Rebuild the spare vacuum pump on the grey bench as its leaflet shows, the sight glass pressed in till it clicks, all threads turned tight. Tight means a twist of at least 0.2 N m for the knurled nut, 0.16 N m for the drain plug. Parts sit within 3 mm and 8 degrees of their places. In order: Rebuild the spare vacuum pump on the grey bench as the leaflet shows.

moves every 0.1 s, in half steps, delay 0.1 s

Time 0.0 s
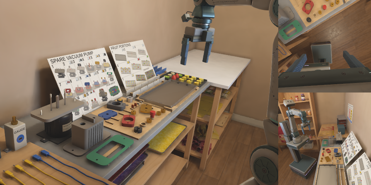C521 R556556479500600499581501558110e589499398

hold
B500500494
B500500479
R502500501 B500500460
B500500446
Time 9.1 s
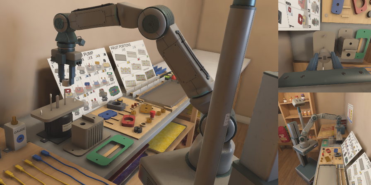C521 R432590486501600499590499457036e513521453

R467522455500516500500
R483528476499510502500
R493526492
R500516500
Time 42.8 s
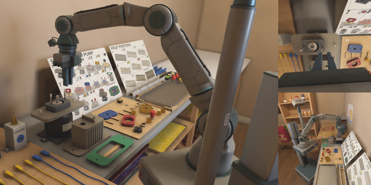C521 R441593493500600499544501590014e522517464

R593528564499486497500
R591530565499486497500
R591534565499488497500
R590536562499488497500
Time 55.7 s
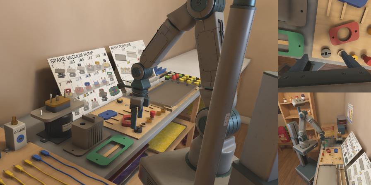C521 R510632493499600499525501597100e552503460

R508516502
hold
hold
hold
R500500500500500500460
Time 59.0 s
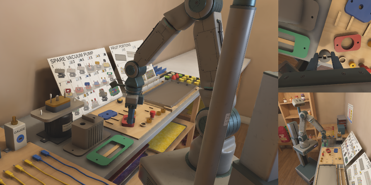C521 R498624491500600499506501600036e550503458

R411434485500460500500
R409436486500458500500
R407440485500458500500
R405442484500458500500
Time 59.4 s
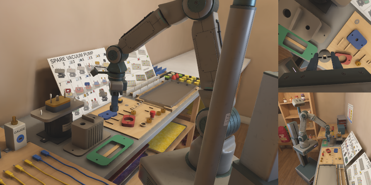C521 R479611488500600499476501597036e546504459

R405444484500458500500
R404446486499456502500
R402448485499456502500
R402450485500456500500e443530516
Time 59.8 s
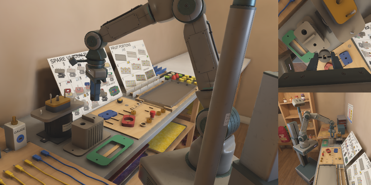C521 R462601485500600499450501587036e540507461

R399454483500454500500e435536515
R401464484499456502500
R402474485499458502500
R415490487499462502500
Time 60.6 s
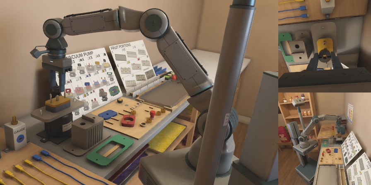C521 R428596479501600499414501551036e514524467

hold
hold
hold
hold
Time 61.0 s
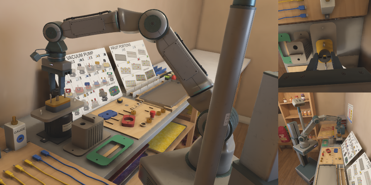C521 R428597479500600499414501551036e514524468

R502504501
R501508503
R499512502
R500512500
R500518500
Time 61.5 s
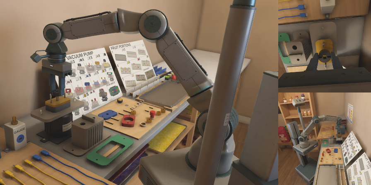C521 R428599480500600499414501551036e514525468

R502522501
R500524500
R500518500
R500510500
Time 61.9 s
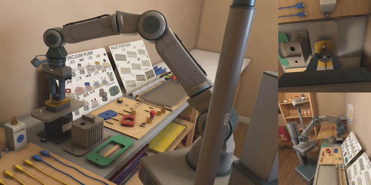C521 R428604480500600499414501551036e513526469

hold
hold
hold
R502500501500502500540
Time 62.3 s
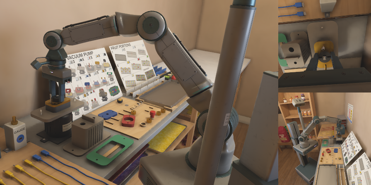C521 R428605480500600499414501551036e513526469

R502500501500502500540
R500500500500500500540
R500500500500500500526
hold
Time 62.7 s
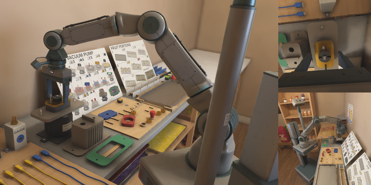C521 R428605480500600499414501551102e513526469

hold
R506492501500502500500
R515476505500506500500
R535474515500514500500
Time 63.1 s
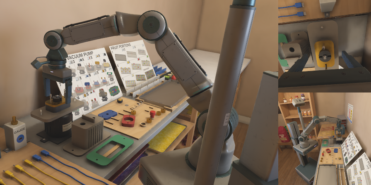C521 R430603480500600499415501553102e515525468

R558486527500524500500
R576504535500534500500
R585514540500538500500
R590522540500540500500
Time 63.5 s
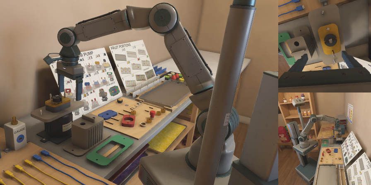C521 R444603487500600499429501570102e525516468

R591528541501540498500
R591530541498540499500
R590534540498540499500
R590538540500540500500
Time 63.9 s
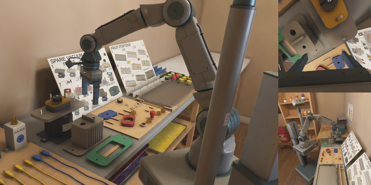C521 R463609495500600498452501588102e536511467

R591540541501540498500
R591542541501540498500
R591546543500540500500
R587552541500538500500
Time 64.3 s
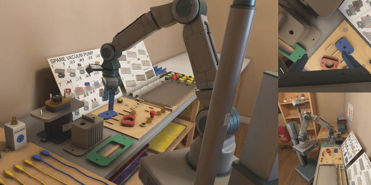C521 R481618504500600499480501598102e543508467

R583554539500536500500
R575552533501532498500
R560548527501526498500
R542542519500518500500
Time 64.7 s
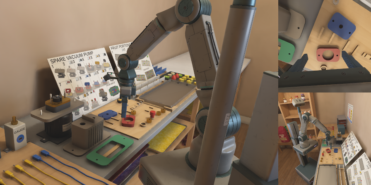C521 R497629511500600499503501600102e545508471

R525536512500512500500
R513524506
hold
R500502500
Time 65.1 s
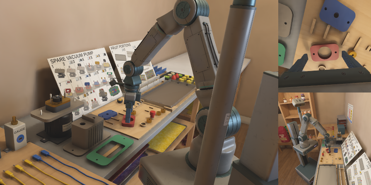C521 R500634513500600499508501600102e544510473

hold
hold
R500514500
R500528500
R500532500
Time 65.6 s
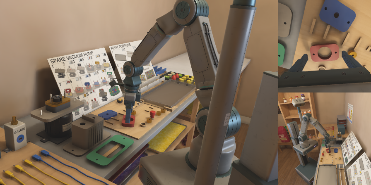C521 R500635513500600500508500600102e544510474

R500522500
R500512500
hold
R500500500
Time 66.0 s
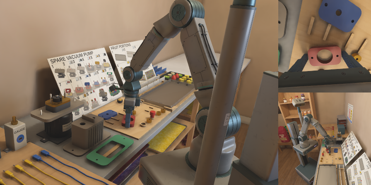C521 R500640513500600499508501600102e542512477

hold
R500500500500500500460
R500500500500500500460
R500500500500500500460
R500500500500500500490
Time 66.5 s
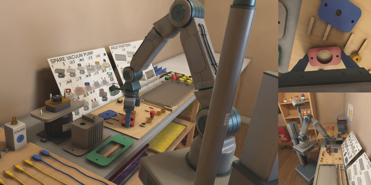C521 R500640513500600499508501600092e541512477

R500496500500500500490
R495482497500502500490
R487462494
R470444488500506500500
R453432479500508500500
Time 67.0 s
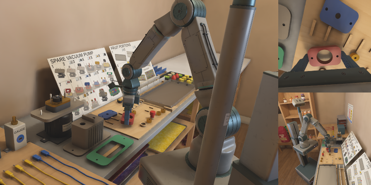C521 R497634512500600499510501599092e543510473

R436428471500510500500
R429426467500512500500
R425430467500514500500
R423432466500514500500
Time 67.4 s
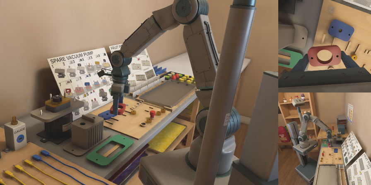C521 R483619505500600499519501598092e542508466

R421434465500514500500
R419434465499514502500
R418436464499514502500
R418438464500516500500
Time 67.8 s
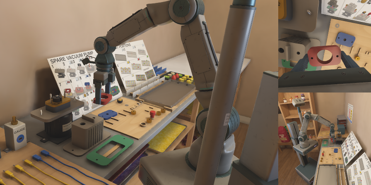C521 R466606498500600499529501596092e537508462

R416442463500516500500
R414444462502514501500
R414446462502514501500
R414450462500516500500
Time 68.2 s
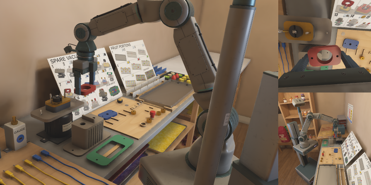C521 R449594490500600500539500592092e528512460

R416460463499516502500
R421472465499514502500
R435492470500512500500
R451510478500508500500
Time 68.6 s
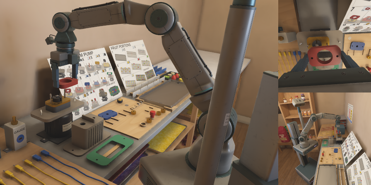C521 R432589482501600500548500587092e517519459

R472522488
R491522496501502503500
R500514500
hold
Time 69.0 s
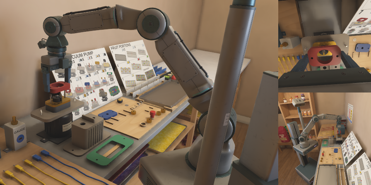C521 R429593481500600500550500586092e513522459

hold
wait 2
R501502498498500499500
R503506499
R502510501
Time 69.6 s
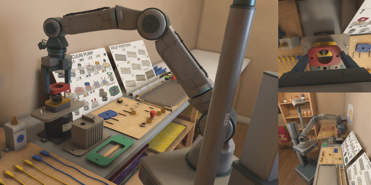C521 R429594480500600499550500586092e513522459

R502508501
R500508500
R500504500
hold
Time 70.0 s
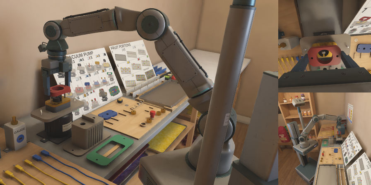C521 R429597481500600499550500586092e513523460

hold
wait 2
R502518501
R503536499
R500540500
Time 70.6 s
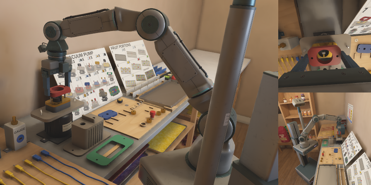C521 R429599481500600499550500586092e512523460

R500528500
R500514500
hold
hold
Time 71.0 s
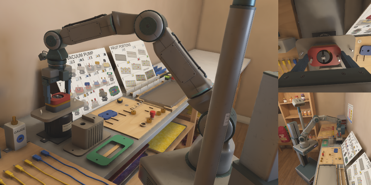C521 R429605481500600499550500586092e511524460

R503500499500500500510
R503500499500500500508
hold
hold
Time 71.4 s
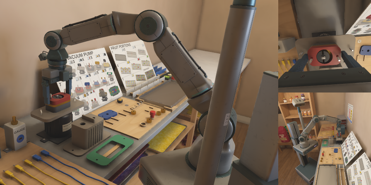C521 R429605481500600500550500586100e512524460

R500496500
R500478500
R500458500
R502436501
R506430505
